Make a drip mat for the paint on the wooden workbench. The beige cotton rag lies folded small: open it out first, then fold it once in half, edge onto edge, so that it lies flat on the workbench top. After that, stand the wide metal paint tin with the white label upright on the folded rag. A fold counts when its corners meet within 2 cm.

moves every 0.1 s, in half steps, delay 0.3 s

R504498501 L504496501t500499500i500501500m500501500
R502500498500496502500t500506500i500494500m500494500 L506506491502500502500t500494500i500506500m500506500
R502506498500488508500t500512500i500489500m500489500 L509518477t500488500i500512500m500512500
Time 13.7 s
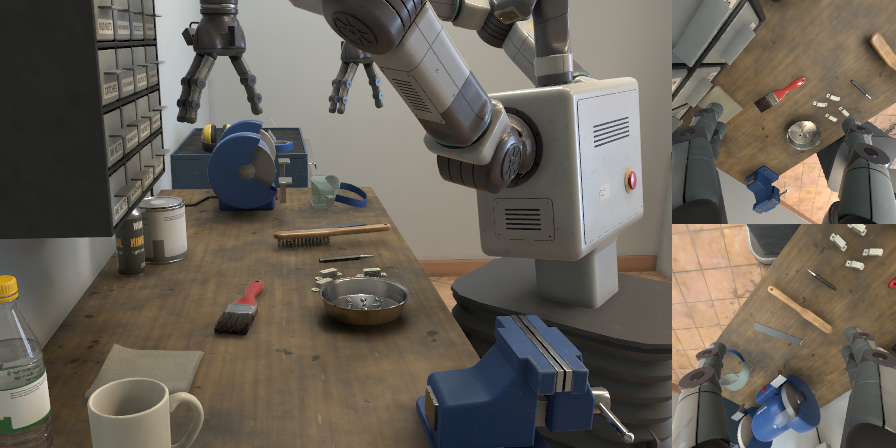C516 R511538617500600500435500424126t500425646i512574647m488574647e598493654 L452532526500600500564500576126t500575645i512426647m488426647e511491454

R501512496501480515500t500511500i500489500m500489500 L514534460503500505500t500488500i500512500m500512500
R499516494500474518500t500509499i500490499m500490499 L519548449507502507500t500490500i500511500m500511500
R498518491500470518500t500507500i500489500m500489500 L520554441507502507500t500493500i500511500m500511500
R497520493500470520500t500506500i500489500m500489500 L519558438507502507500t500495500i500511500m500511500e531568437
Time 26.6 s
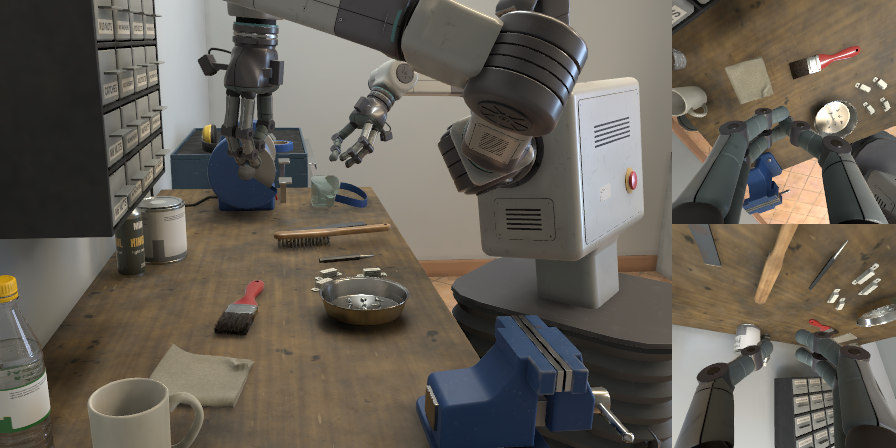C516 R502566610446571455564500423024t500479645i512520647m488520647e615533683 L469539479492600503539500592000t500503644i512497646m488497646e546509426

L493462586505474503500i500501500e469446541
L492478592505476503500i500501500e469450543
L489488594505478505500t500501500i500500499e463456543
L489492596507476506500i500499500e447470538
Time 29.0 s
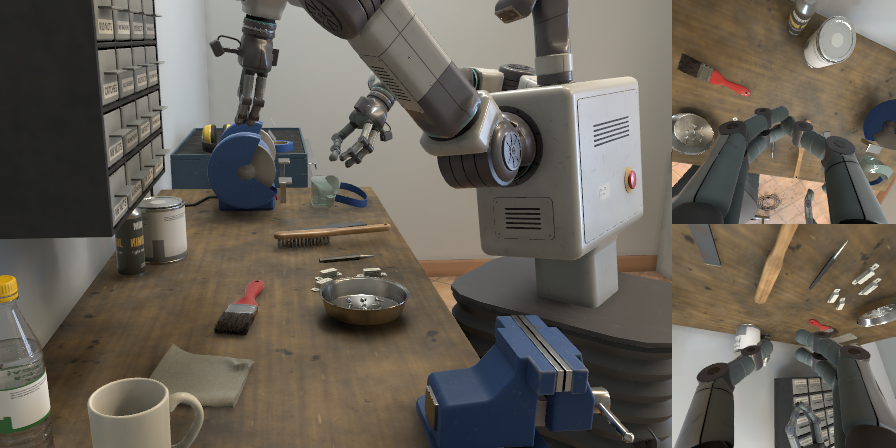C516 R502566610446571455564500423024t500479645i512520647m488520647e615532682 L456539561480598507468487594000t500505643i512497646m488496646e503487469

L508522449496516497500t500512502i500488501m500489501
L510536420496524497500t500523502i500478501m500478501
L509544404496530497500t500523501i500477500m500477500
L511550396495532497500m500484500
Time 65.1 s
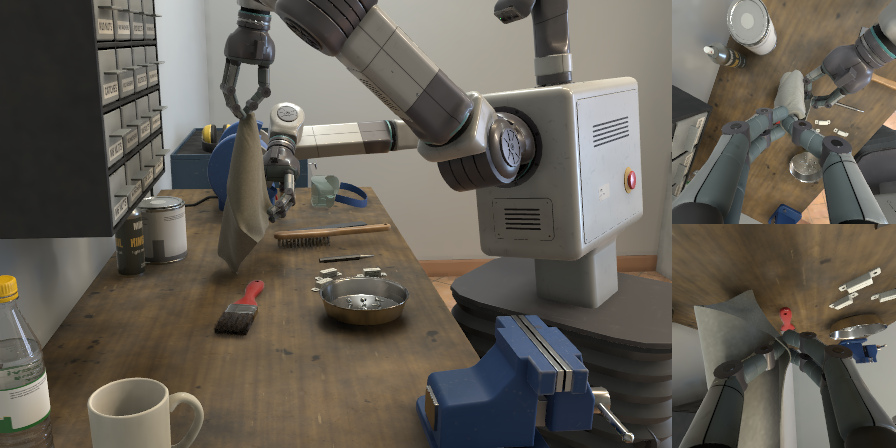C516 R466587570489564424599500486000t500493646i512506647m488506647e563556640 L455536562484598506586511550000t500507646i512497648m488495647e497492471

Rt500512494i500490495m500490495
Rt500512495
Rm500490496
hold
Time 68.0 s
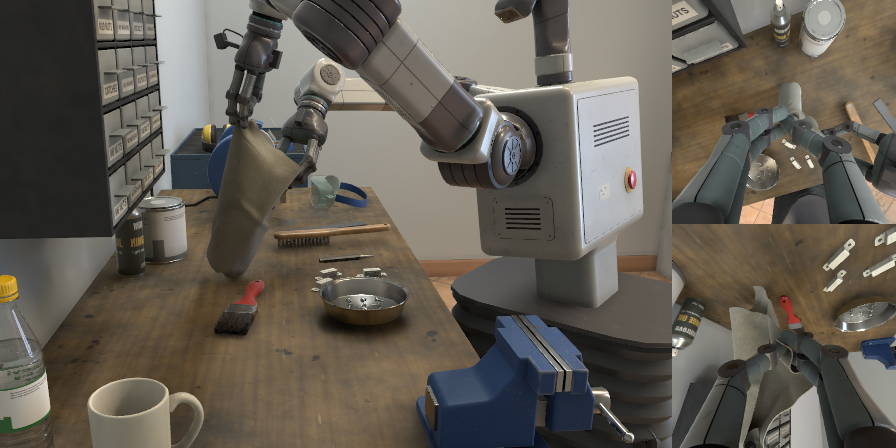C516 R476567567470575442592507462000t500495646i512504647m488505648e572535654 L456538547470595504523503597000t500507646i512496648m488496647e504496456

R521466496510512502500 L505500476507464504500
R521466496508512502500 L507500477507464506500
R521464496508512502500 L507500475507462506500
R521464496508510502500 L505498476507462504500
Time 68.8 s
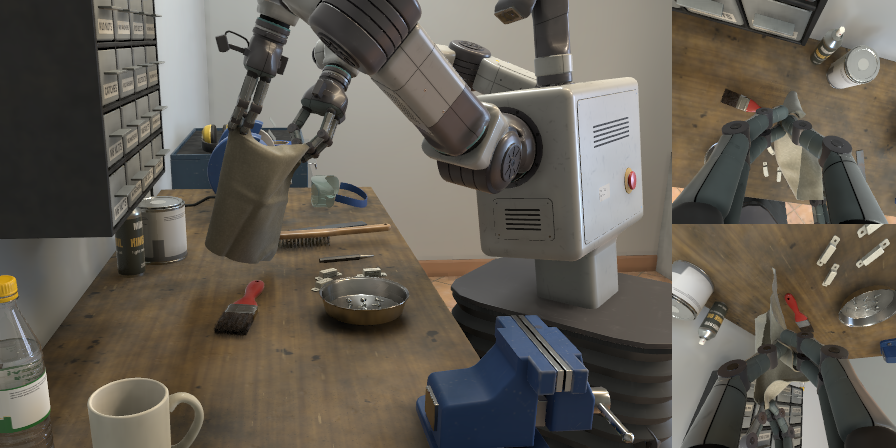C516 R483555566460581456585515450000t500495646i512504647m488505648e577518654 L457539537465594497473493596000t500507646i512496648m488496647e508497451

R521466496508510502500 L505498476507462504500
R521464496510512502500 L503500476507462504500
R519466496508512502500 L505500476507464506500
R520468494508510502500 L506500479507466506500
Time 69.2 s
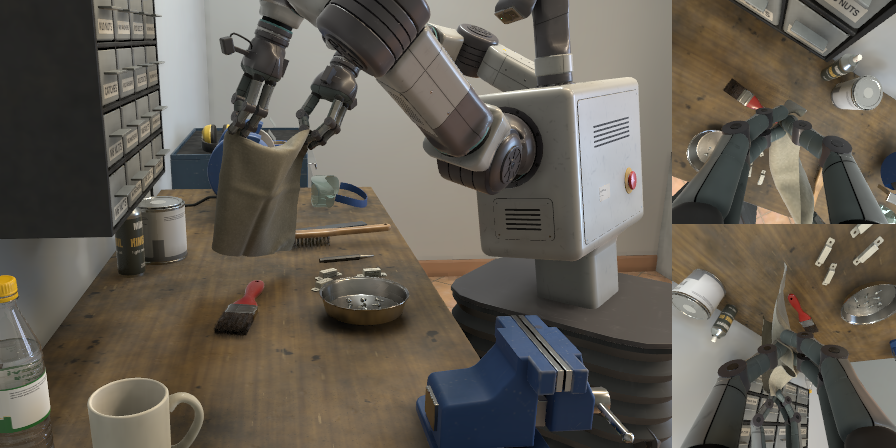C516 R487547565455583465580519443000t500495646i512504647m488505648e580508651 L458540531463593491445486583000t500506646i512496648m488496647e510498448

R517476497506508501500 L506498483505474503500
R513482498504506501500 L504498489502482502500
R506490501502504500500 L503496495502490502500
R504494501
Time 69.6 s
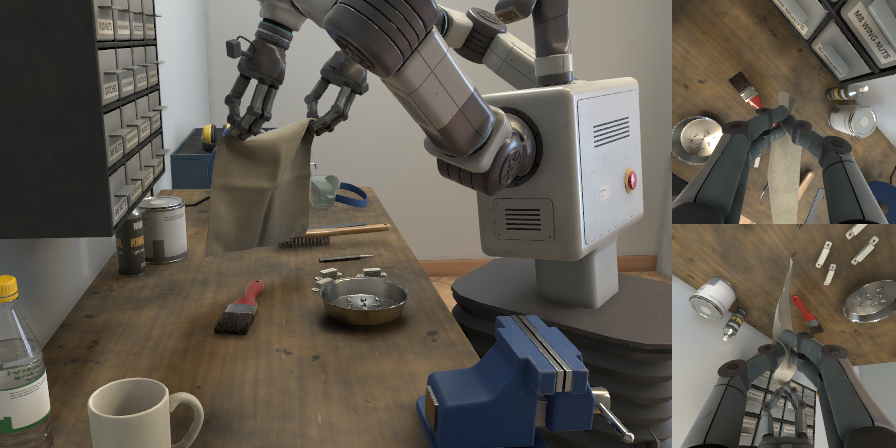C516 R490542564452584474575523438000t500495646i512504647m488505648e583500648 L458540527463592487428480566000t500506646i512496648m488496647e513498447

hold
hold
hold
hold
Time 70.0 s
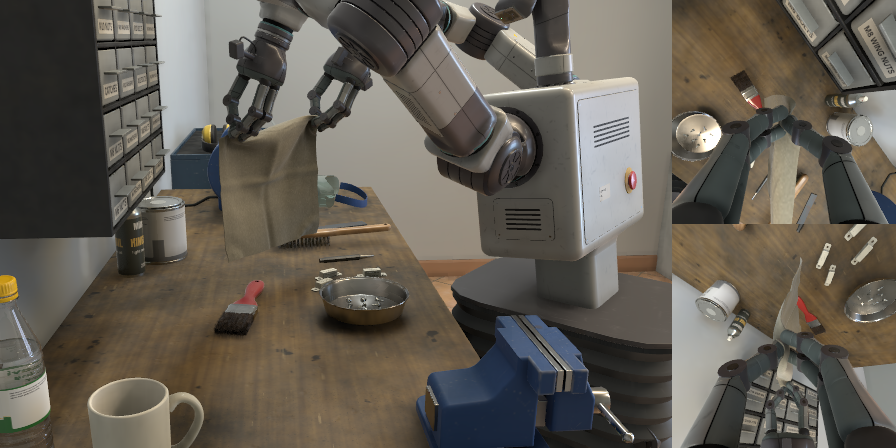C516 R491541565452584475574524437000t500495646i512504647m488505648e583499647 L458540526463592486425479563000t500506646i512496648m488496647e513497447

hold
hold
hold
hold
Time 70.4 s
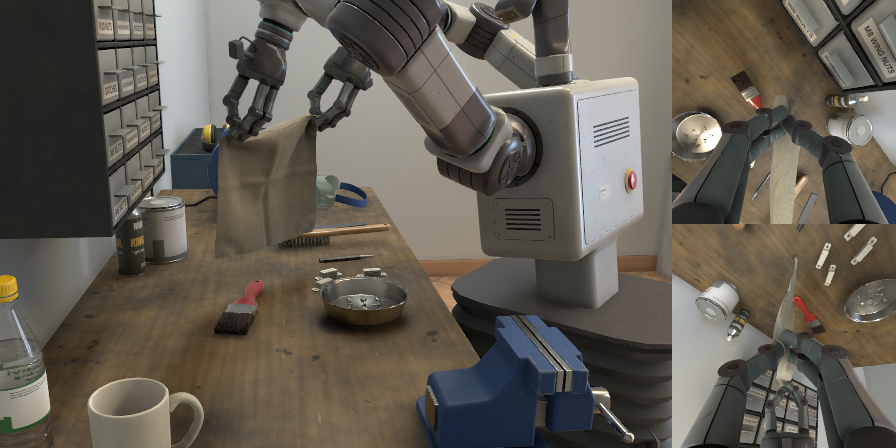C516 R491541564452584475574524437000t500495646i512504647m488505648e583499647 L458540526463592486425479563000t500506646i512496648m488496647e513497447

hold
hold
hold
hold
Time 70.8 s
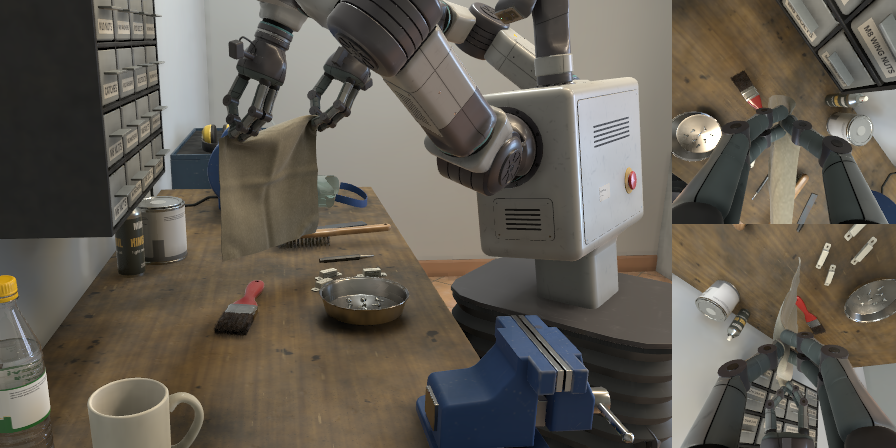C516 R491541565452584475574524437000t500495646i512504647m488505648e583499647 L458540526463592486425479563000t500506646i512496648m488496647e513497447

hold
hold
hold
hold
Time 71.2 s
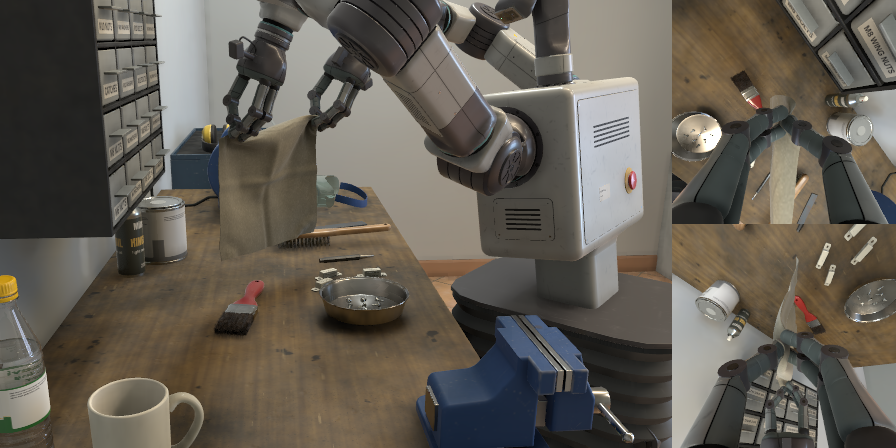C516 R491541565452584475574524437000t500495646i512504647m488505648e583499647 L458540526463592486425479563000t500506646i512496648m488496647e513497447

hold
hold
hold
R509520498502500498500 L509520498500500502500
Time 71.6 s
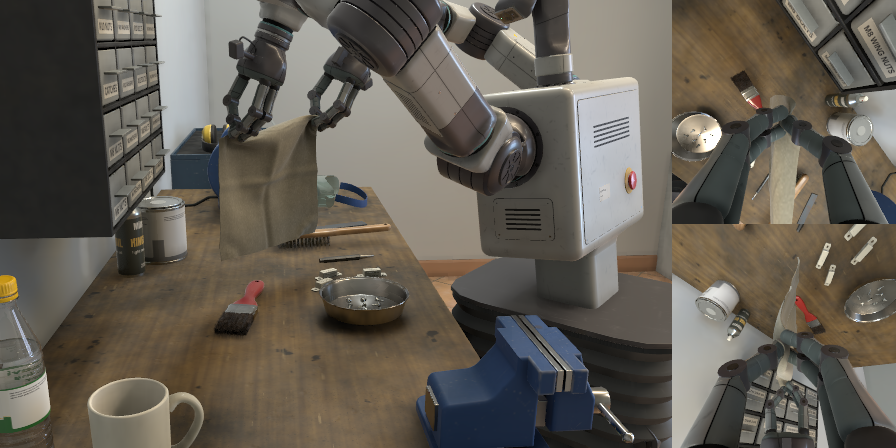C516 R491541565452584475574524437000t500495646i512504647m488505648e583499647 L458540526463592486425479563000t500506646i512496648m488496647e513497447

R513546495 L513548495497498505500
R507574497503502496500 L509574498496498511500
R496590507505502497500 L498590508495496515500
R476590526505502497500 L478590528495496513500
R457580542505502497500 L457582542496498511500
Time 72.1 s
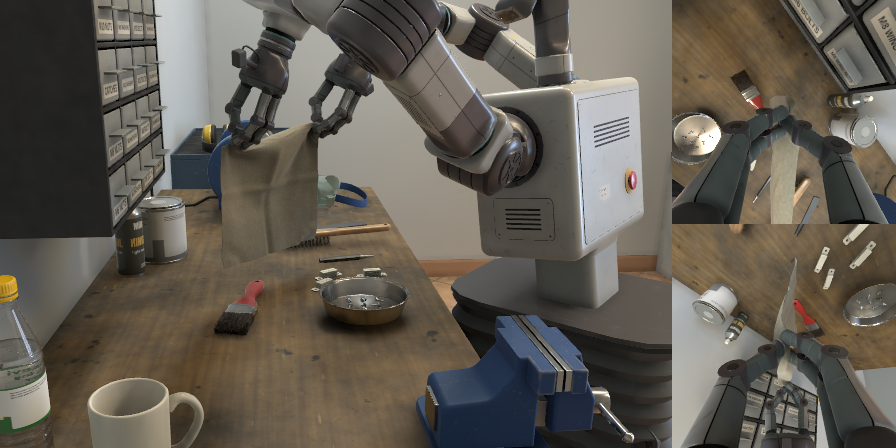C516 R492545564452585476574524438000t500495646i512504647m488505648e583500647 L459545525461591485425478563000t500506646i512496648m488496647e513499446

R447574550505502497500 L447574550498498512500
R445576550506500499500 L445576552500498512500
R445574550506500499500e471542492 L445574552500498510500
R446570546507502497500 L447568549503500507500
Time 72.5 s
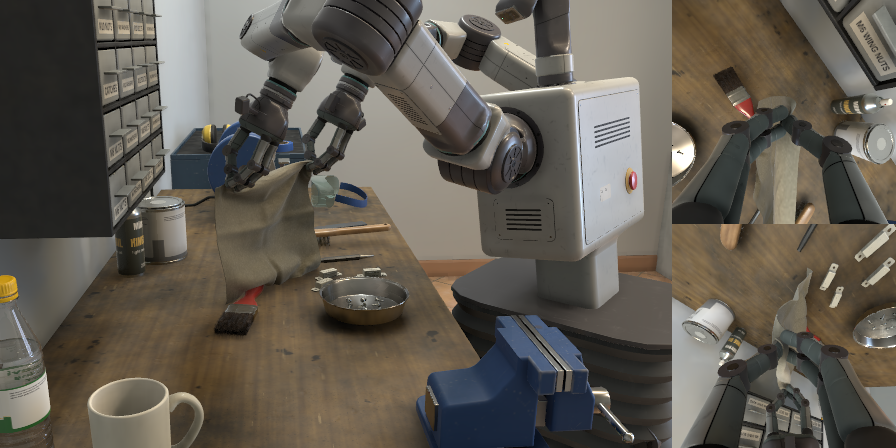C516 R486564569454587480574524437000t500495646i512504647m488505648e579507648 L454564530453586481426474562000t500506646i512496648m488496647e507497452

R448566545507504495500 L448566547505500503500
R450562543509504496500 L449562543506500499500
R453558541509504496500 L451558541509502496500
R453558541511502496500 L453556541511502494500
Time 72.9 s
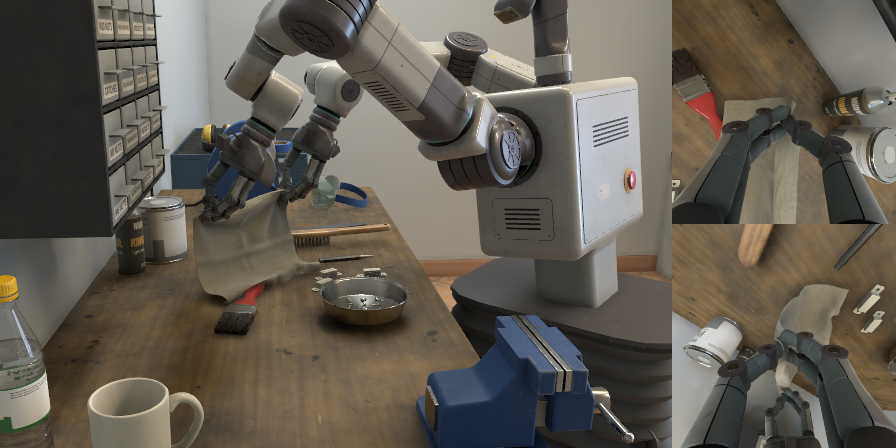C516 R474581579456589484574525438000t500495646i512504647m488505648e573516647 L442581541448583479427470561000t500506646i512496648m488496647e496493470

R455558542511504494500 L453556541512502492500
R456554538511504494500 L453554540512504490500
R463550533509504494500 L461550533512504490500
R470544527507504493500 L468542526510504490500
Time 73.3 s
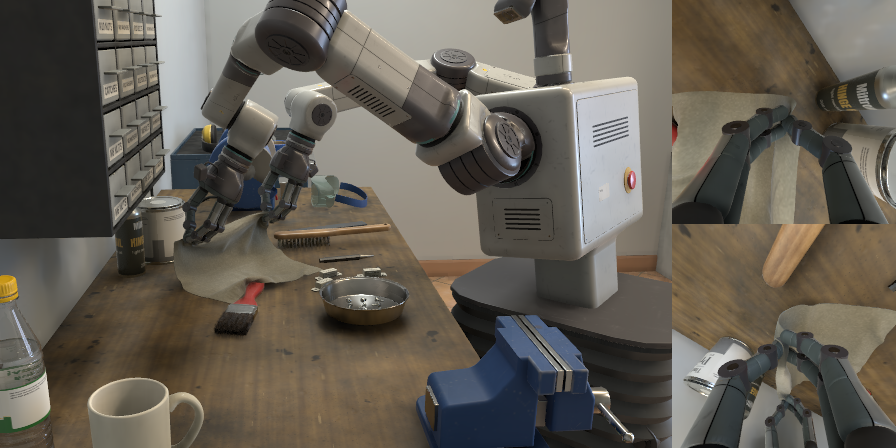C516 R461596590460591492574527438000t500495646i512504647m488505648e565527640 L429596551451586485426468559000t500506646i512496648m488496647e485500484

R480536520506502493500 L478532520508504489500
R485528515505502495500 L484526517508504489500
R492514511t500506496i500495497m500494496 L492514509506502493500t500492496i500506496m500505497
Rt500499499i500501499m500500498 Lt500499498i500499498m500499499
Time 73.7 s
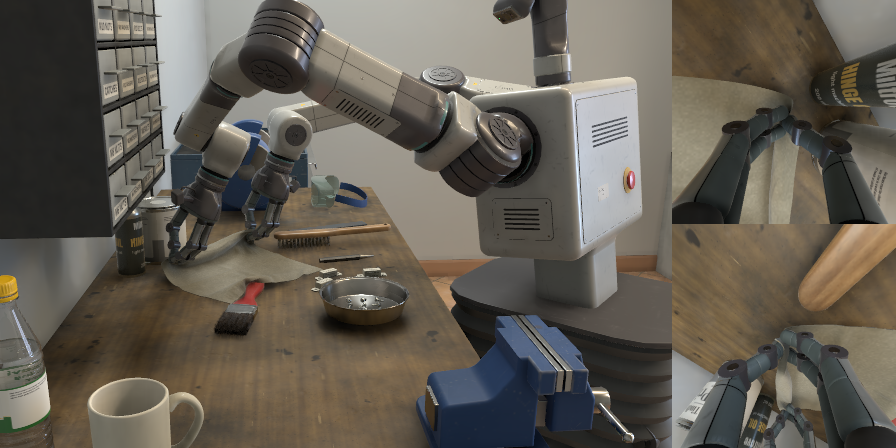C516 R453607597466594498574526438000t500495646i512504647m488505648e559536632 L421607558458591493425470559000t500506646i512496648m488496647e480508488

Rt500494500i500506500m500505499 L502496500t500504499i500494498m500495499
R504496501500500500500t500493500i500506500m500506499 Lt500505500i500494499m500494500
Rt500493500i500506500 L502496500t500505500i500494500m500495500
Rt500497500i500503500 Lt500503500i500497500m500497500
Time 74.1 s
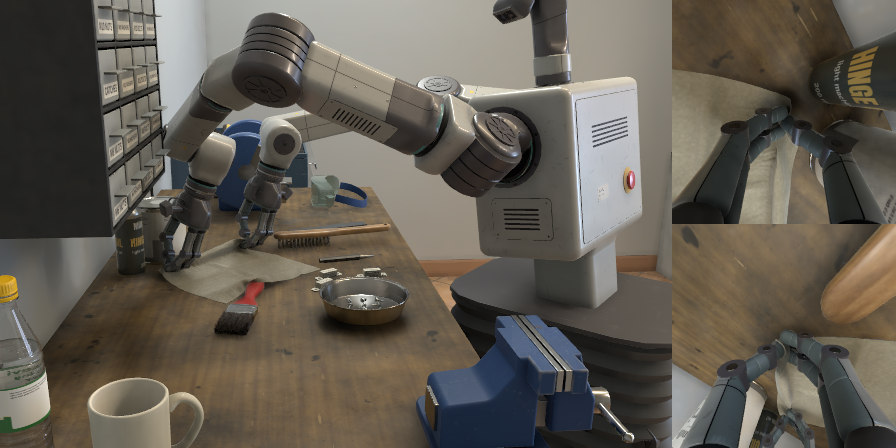C516 R451611598467594500574526438000t500495645i512504647m488505647e558538630 L419611560462593496424472559000t500506646i512495648m488495647e479510488

Ri500501500m500501500 Lt500501500i500499500
Rt500499500i500502500m500502500 Lt500502500i500498500m500497500
hold
Rt500497500i500503500m500503500 Lt500503500i500497500m500495501
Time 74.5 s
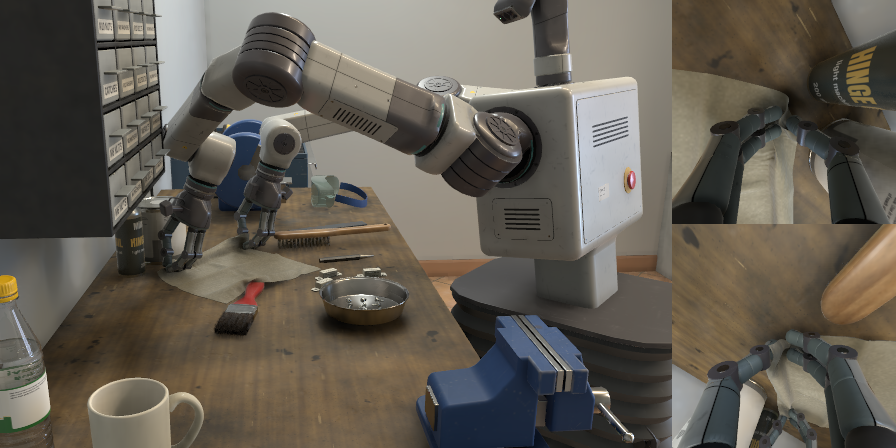C516 R451611598467595500574526438006t500487645i512511647m488511646e558539630 L419610560462592496424472559007t500513645i512489646m488489646e479510488

R504496503t500497500i500503500m500503500 L502496500t500503500i500497500m500494501
L502496502m500494501
hold
Rt500497500i500503500m500503500 Lt500503500i500497500m500493501
R502498500
Rt500498500i500504500 Lt500502500m500493501
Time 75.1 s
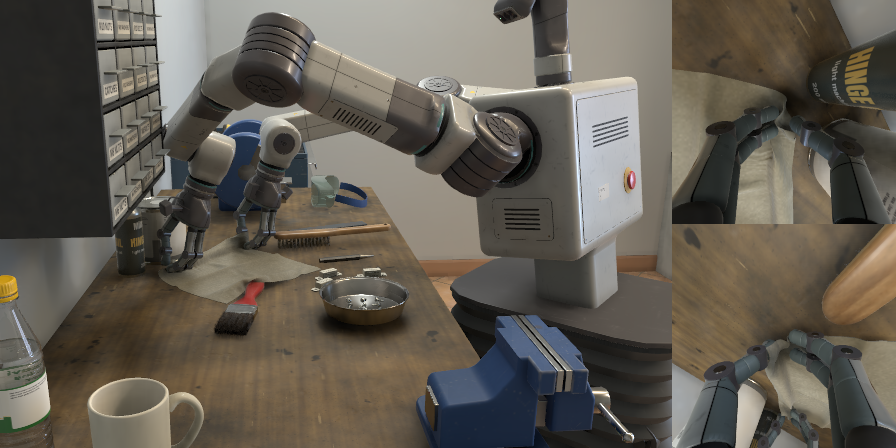C516 R451610599467595500574526438012t500485645i512514646m488514646e558539630 L418610560462592496424472559012t500515645i512486646m488486646e479510489

L502498500m500494502
R502496500t500497500i500506501m500503500 L502496500t500503500i500497500m500491502
R502486502t500496500i500509501m500504500 L500488502498500502500t500504500i500496500m500490502
R502474502498500502500t500497500i500508501 L500478502495500503500t500503500
